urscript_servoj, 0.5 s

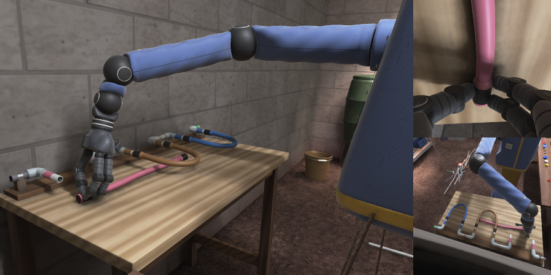R joints 93 -7 -106 70 -55 18 -15, 764 377 29, -11 35 -93, -99 -13 7, 18, tips 0 -21 175, 15 21 177, -15 18 177. Torso joints 625. Base. Camera -27 760 395, 65 -72 -24, -74 -67 4
servoj([1.6209, -0.1159, -1.8573, 1.2161, -0.9665, 0.3218, -0.2599])
rq_move(225)
set_thumb([0.000, -0.021, 0.175])
set_index([0.015, 0.021, 0.177])
set_middle([-0.015, 0.018, 0.177])
set_torso([0.625])
set_base([0.000, 0.000, 0.0000])

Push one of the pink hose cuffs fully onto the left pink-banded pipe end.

servoj([1.6286, -0.0917, -1.7782, 1.3092, -1.0135, 0.1444, 0.1192])
rq_move(250)
set_thumb([0.000, 0.002, 0.165])
set_index([0.015, 0.002, 0.170])
set_middle([-0.015, -0.001, 0.170])
set_torso([0.624])
